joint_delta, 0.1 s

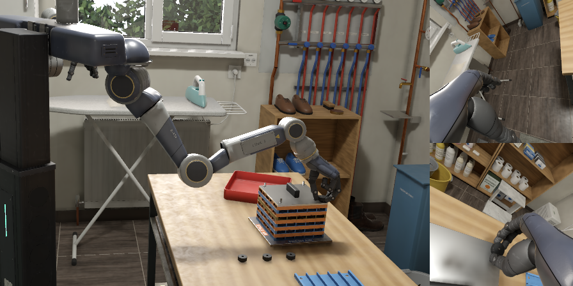R joints 56 45 -23 68 9 -73 12, 509 -599 140, 0 -1 -100, 69 -72 0, 16, tips 19 31 124, 24 63 126, 6 60 124, -10 42 56, -22 42 51. L joints -95 -66 144 125 79 -113 19, 335 358 364, 0 0 -100, -100 0 0, 96, tips 15 12 123, 21 -106 124, 4 -106 125, -13 -107 122, -28 -104 102. Torso joints 657. Base. Camera -905 -1400 746, 72 63 -28, 67 -74 6

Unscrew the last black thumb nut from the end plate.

R516506502488565513398485t496538481i497478491m499485492r500501500l500500500 L499500500500500500501500 B500500500
